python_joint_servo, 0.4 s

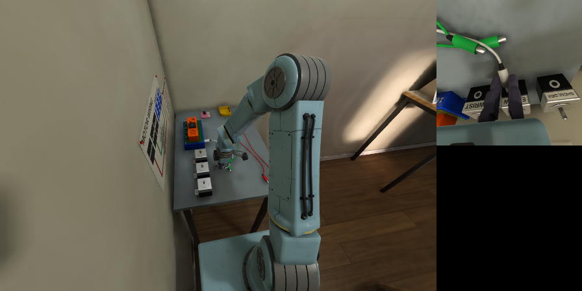R joints 11 31 23 125 -15 29 -81, 465 78 51, 0 14 -99, -100 0 0, 13. Torso joints 519. Base. Camera 19 171 658, 68 -12 -72, -18 -98 0
arm.servo_j([0.186, 0.541, 0.393, 2.179, -0.267, 0.506, -1.418])
arm.gripper.move(0.013)
torso.move(0.519)
base.move(0.000, 0.000, 0.000)

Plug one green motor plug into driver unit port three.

arm.servo_j([0.188, 0.541, 0.395, 2.179, -0.268, 0.507, -1.420])
arm.gripper.move(0.000)
